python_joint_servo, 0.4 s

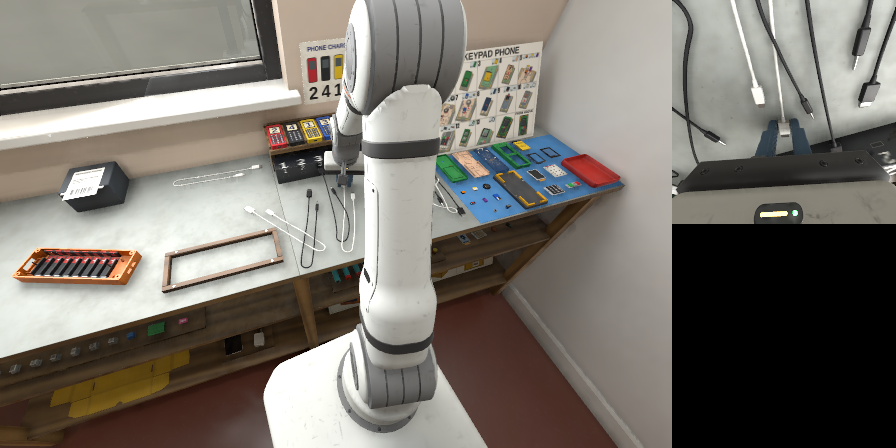R joints 16 22 115 -5 28 12, 561 -149 14, 24 -11 -96, 40 92 0, 19. Torso joints 325. Base. Camera -6 120 572, 59 -25 -77, -39 -92 0
arm.servo_j([0.273, 0.378, 2.009, -0.080, 0.490, 0.207])
arm.gripper.move(0.019)
torso.move(0.325)
base.move(0.000, 0.000, 0.000)

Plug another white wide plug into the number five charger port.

arm.servo_j([0.273, 0.358, 2.002, -0.076, 0.517, 0.203])
arm.gripper.move(0.000)
